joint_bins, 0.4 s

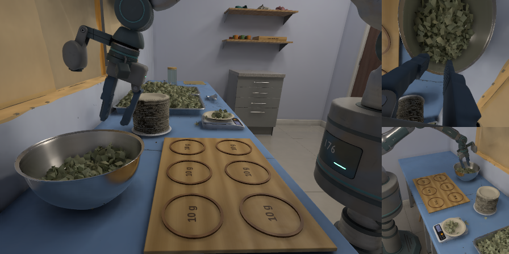R joints -1 53 72 0 36 90, 794 9 185, 33 0 -94, 94 1 33, 35. Torso joints 221. Base. Camera 617 531 342, -6 -94 -33, -100 5 3

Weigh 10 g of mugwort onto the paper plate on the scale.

113 139 111 126 133 130 100 128 128 128 128
